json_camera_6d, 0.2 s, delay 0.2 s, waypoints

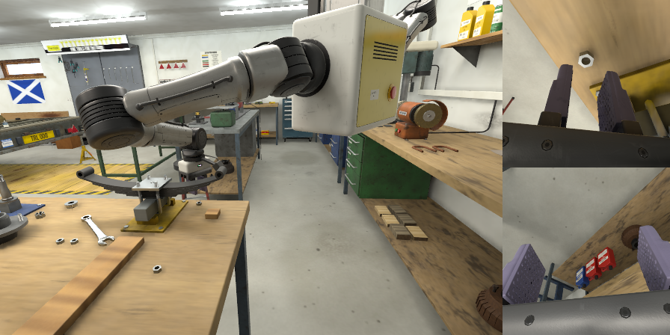R 383 -343 1180, 4 95 30, 72 -24 65, 94. L -182 71 861, 4 95 30, -67 25 -70, 28. Base. Camera 383, -4 -95 -30
{"right": {"position": [0.383, -0.343, 1.180], "rotation": [-0.692, -0.193, 0.696, 0.721, -0.238, 0.651], "gripper": 0.094}, "left": {"position": [-0.182, 0.071, 0.861], "rotation": [0.740, 0.175, -0.650, -0.672, 0.248, -0.698], "gripper": 0.028}, "base": [0.000, 0.000, 0.000]}

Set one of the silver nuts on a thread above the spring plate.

{"right": {"position": [0.383, -0.343, 1.180], "rotation": [-0.692, -0.194, 0.696, 0.721, -0.237, 0.651], "gripper": 0.094}, "left": {"position": [-0.183, 0.075, 0.862], "rotation": [0.739, 0.176, -0.650, -0.672, 0.250, -0.697], "gripper": 0.028}, "base": [0.000, 0.000, 0.000]}
